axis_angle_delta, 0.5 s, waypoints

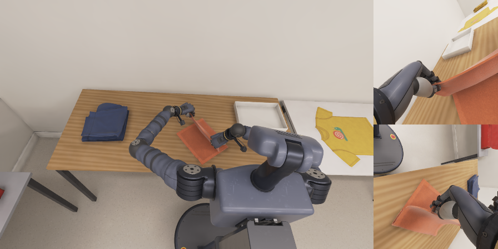R 430 33 159, 51 -11 -85, -40 85 -35, 0, tips 13 48 123, 23 53 126, 3 46 123, -13 47 121, -28 49 109. L 641 186 160, 25 -33 -91, -54 74 -41, 0, tips 14 -38 125, 21 -52 126, 2 -49 125, -12 -47 121, -28 -49 109. Base. Camera -177 284 1152, 60 -5 -80, 1 -100 7

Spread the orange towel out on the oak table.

right position: -2.0 2.7 -3.6; rotation: -0.96 -0.27 0.12 8.4; thumb: 0.7 3.2 -2.0; index: -0.5 -2.6 -1.2; middle: 0.2 -0.7 -0.4; ring: 0.0 0.0 0.0; little: 0.0 0.0 0.0
left position: -1.9 2.8 -3.7; rotation: -0.82 -0.57 -0.02 7.1; gripper: 0.0; thumb: 0.6 -4.0 -2.2; index: -0.3 2.6 -1.2; middle: 0.3 1.0 -0.6; little: 0.0 0.0 0.0
